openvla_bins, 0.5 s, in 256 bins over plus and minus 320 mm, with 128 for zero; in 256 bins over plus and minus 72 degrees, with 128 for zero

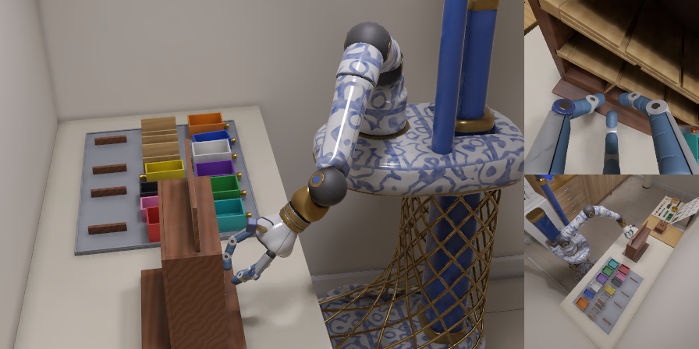R -50 192 1568, -69 67 27, -13 -48 86, 24, tips 0 -20 147, 17 10 147, -17 10 147. Base. Camera 1871, -3 -86 -50

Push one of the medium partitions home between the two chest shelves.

136 112 151 129 128 127 43 128 128 128 128 128 128 128 128 128 128 128 128
